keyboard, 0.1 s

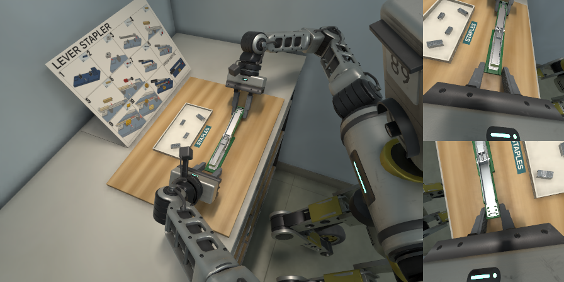R 54 578 579, -21 85 -49, -91 1 41, 27. L -39 580 373, 34 57 75, 91 0 -41, 38. Base. Camera 607, -5 78 63, 100 6 0

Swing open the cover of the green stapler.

R> r1 z13 L> z10
